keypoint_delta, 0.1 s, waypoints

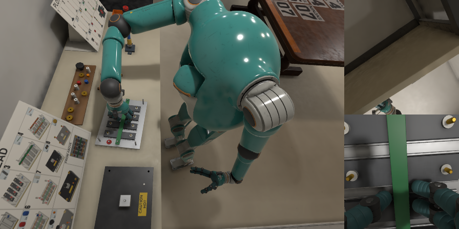R -147 745 383, 5 100 0, 100 -5 -8, 22, tips 0 -20 146, 12 19 147, -12 19 147. L 246 934 147, -98 -14 -11, 17 -58 -79, 126, tips 0 75 145, 12 -74 147, -12 -74 147. Base. Camera 1544, 10 86 49, 99 -12 0

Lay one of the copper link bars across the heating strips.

R500499500495500501504500500t500499500i500501500m500501500 L501499499498501501500501501 B500500500
